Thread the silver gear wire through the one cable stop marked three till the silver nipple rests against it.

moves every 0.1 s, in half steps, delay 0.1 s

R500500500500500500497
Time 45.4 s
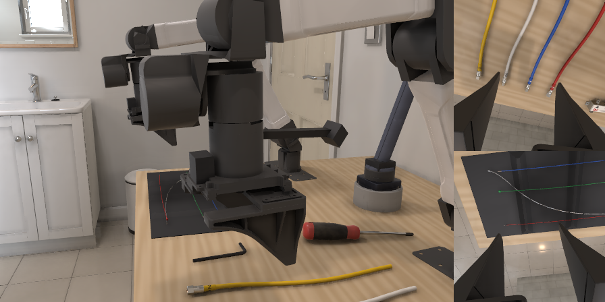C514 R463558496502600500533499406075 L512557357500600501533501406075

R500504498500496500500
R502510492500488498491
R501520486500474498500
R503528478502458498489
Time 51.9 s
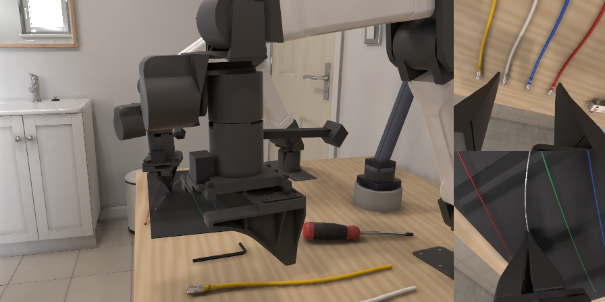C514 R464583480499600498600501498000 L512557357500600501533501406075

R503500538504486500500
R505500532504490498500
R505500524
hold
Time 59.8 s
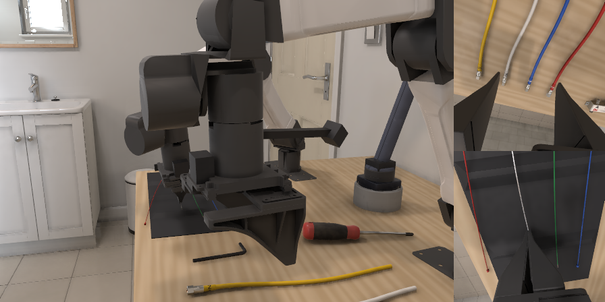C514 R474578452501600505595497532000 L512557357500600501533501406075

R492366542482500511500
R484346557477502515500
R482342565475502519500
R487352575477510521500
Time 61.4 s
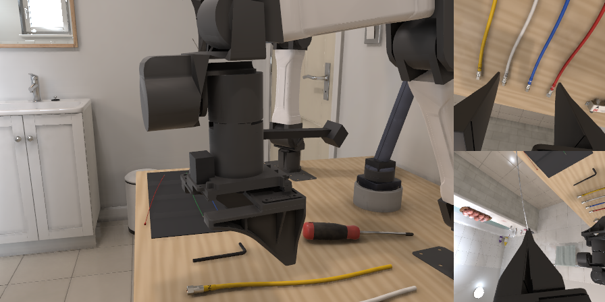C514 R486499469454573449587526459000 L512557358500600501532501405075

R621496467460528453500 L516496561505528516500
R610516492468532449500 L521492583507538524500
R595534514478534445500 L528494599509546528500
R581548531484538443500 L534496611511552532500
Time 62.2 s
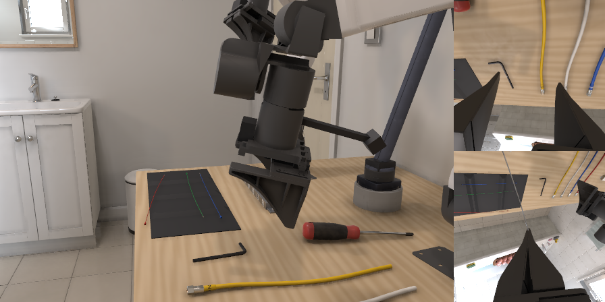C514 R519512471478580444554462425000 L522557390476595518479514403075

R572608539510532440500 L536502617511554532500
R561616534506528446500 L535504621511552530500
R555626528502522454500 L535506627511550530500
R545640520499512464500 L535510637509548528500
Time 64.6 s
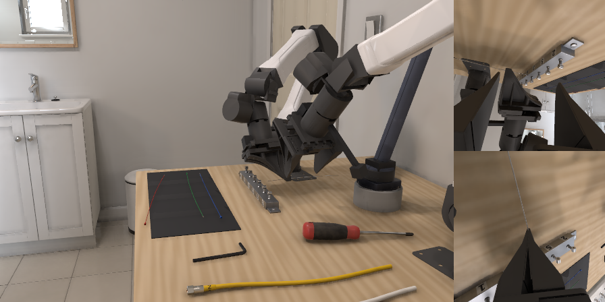C514 R535577479512584446528445421000 L539564459469575559411500454075

R484496489494486510500
hold
R492494492496496504500
hold
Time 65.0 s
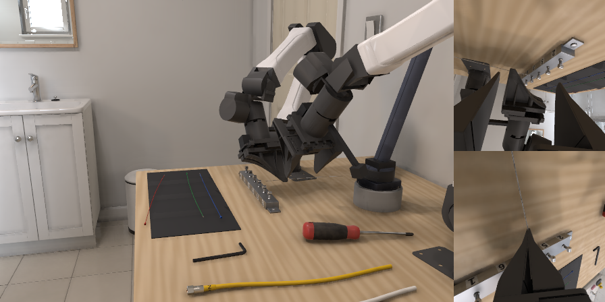C514 R534578479512583446535446424000 L539564459469575559411500454075

hold
hold
hold
hold
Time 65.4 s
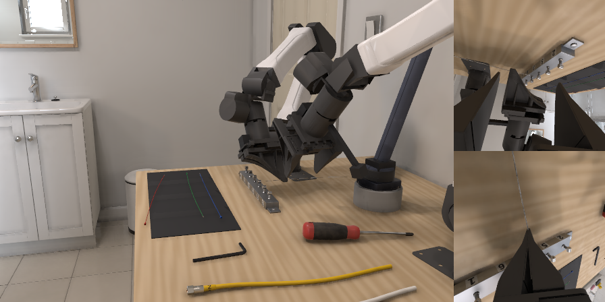C514 R534578479512583446535446424000 L539564459469575559411500454075

hold
hold
hold
hold
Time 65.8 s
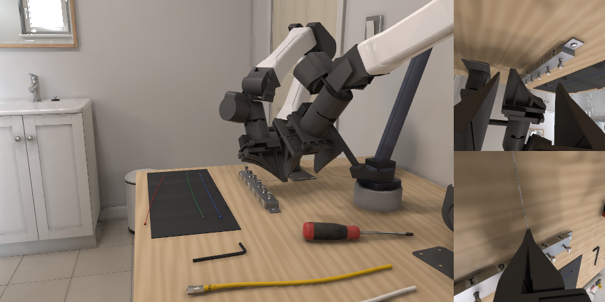C514 R534578479512583446535446424000 L539564459469575559411500454075

hold
hold
hold
hold
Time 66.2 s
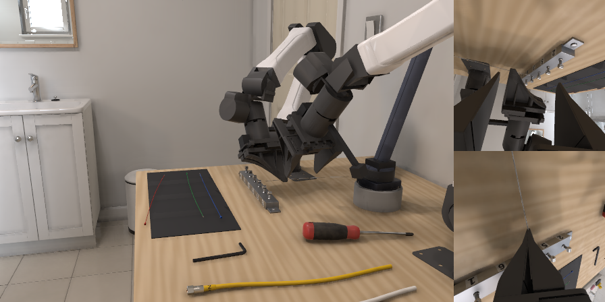C514 R534578479512583446535446424000 L539564459469575559411500454075

hold
hold
hold
hold
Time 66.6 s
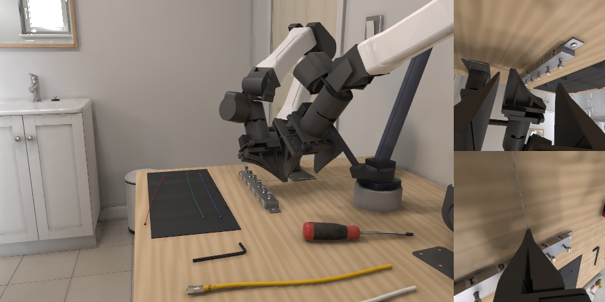C514 R534578479512583446535446424000 L539564459469575559411500454075

hold
R486494493498500506500
R480496493498502510500
R480496493498502510500
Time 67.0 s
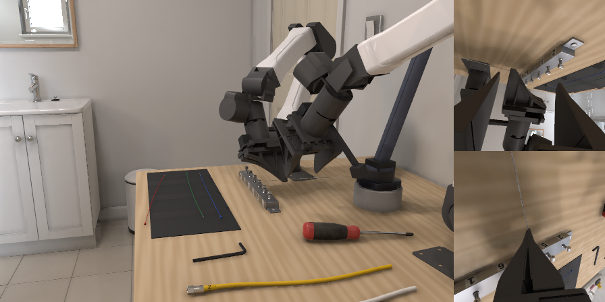C514 R533578479510584446536446423000 L539564459469575559411500454075

hold
hold
hold
hold
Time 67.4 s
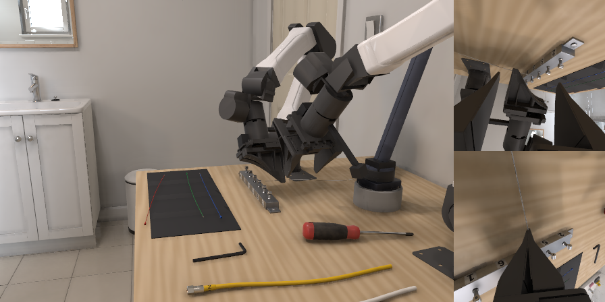C514 R533578478509584446536447423000 L539564459469575559411500454075

hold
hold
hold
hold
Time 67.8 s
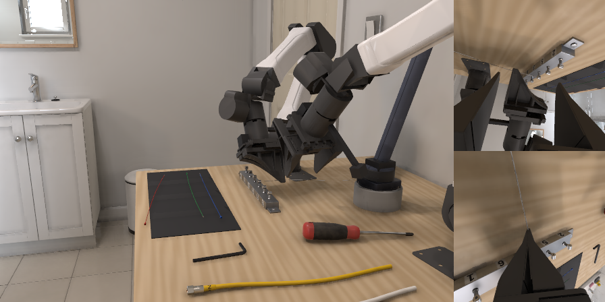C514 R533578478509584446536447423000 L539564459469575559411500454075

hold
hold
hold
hold
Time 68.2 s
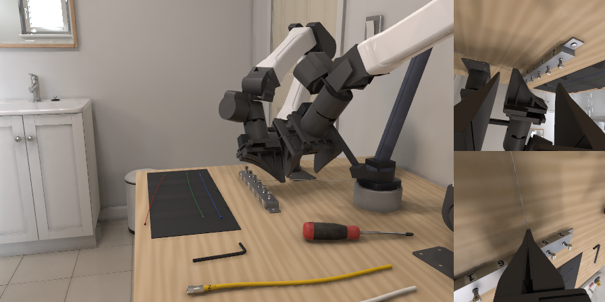C514 R533578478509584446536447423000 L539564459469575559411500454075

hold
hold
hold
hold
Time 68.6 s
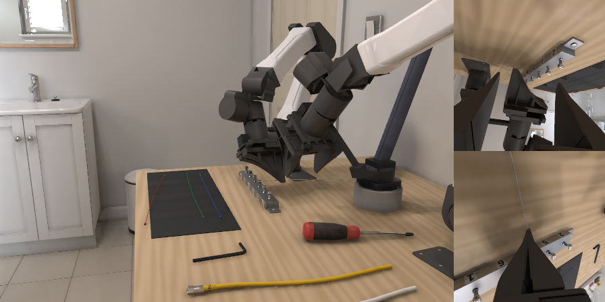C514 R533578478509584446536447423000 L539564459469575559411500454075

R484496493498502508500
R478498491498502512500
hold
hold
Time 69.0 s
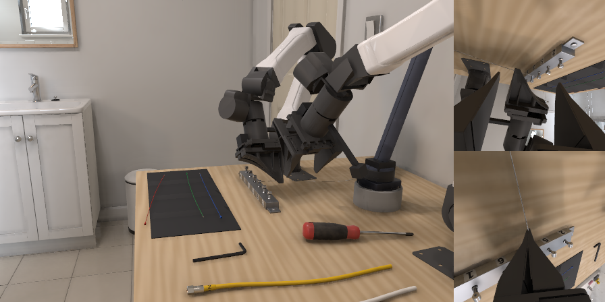C514 R531578478506584446537448423000 L539564459469575559411500454075

R490494494498502504500
hold
hold
hold
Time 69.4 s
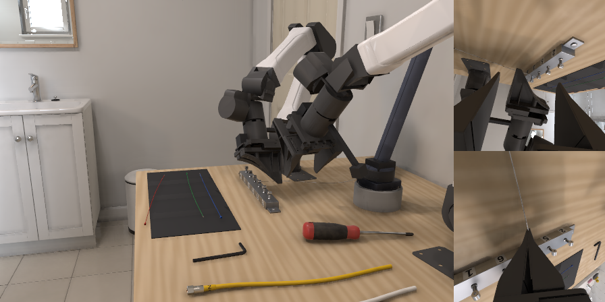C514 R531578478505584446537448423000 L539564459469575559411500454075

R500492496498500498500
R508492500498500492500
R512490500498500490500
R510490500498500490500
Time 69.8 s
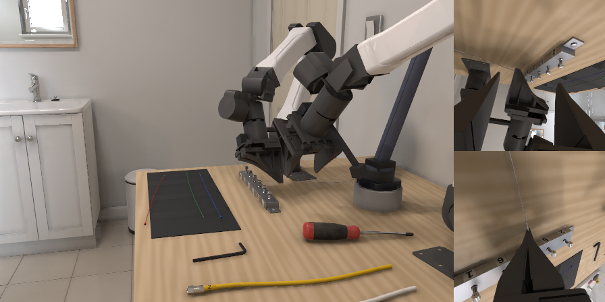C514 R532578478508584446536447423000 L539564459469575559411500454075

hold
R502492498
hold
hold
